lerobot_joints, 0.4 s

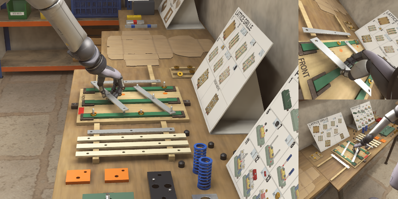R joints 146 45 -2 122 19 8 -65, 454 -216 45, -3 15 -99, 98 19 -1, 15, tips 13 25 104, 18 53 105, 4 53 105, -10 53 102. Torso joints 728. Base. Camera 113 -1562 628, 30 86 -40, 94 -33 1
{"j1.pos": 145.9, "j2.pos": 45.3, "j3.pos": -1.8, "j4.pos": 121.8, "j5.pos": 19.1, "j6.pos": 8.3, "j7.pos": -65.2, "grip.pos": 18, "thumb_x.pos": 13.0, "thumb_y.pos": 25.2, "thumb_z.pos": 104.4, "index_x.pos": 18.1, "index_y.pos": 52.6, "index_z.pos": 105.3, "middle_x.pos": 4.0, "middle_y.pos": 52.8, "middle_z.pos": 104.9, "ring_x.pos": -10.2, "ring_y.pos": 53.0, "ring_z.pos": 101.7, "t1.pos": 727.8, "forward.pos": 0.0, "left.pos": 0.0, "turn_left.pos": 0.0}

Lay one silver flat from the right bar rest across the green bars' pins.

{"j1.pos": 145.2, "j2.pos": 46.6, "j3.pos": -1.3, "j4.pos": 121.4, "j5.pos": 18.6, "j6.pos": 8.2, "j7.pos": -65.4, "grip.pos": 1, "thumb_x.pos": 13.2, "thumb_y.pos": 43.6, "thumb_z.pos": 98.2, "index_x.pos": 17.3, "index_y.pos": 41.1, "index_z.pos": 101.3, "middle_x.pos": 4.1, "middle_y.pos": 46.1, "middle_z.pos": 102.2, "ring_x.pos": -9.9, "ring_y.pos": 50.9, "ring_z.pos": 101.3, "t1.pos": 727.8, "forward.pos": 0.0, "left.pos": 0.1, "turn_left.pos": 0.0}
